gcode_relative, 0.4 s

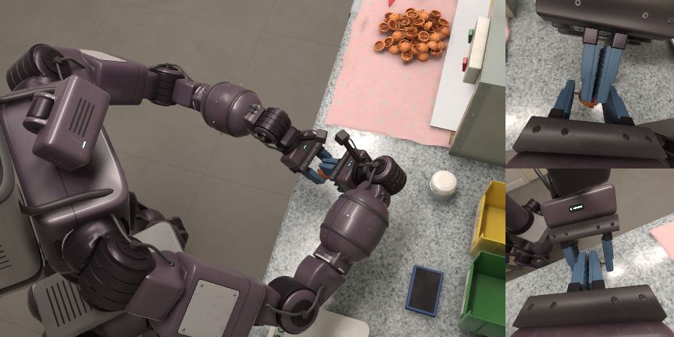R 639 -113 128, -41 71 -57, 86 50 0, 4. L 635 -103 98, 43 -67 -60, -86 -50 -5, 47. Camera 288 -649 1352, 14 45 -88, 89 -45 -9

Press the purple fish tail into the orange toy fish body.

T1 G91 G1 X-1.0 Y-0.7 Z3.1 A0.0 B0.0 C0.0 S0.0
T2 G91 G1 X0.0 Y0.0 Z0.0 A0.0 B0.0 C0.0 S36.6
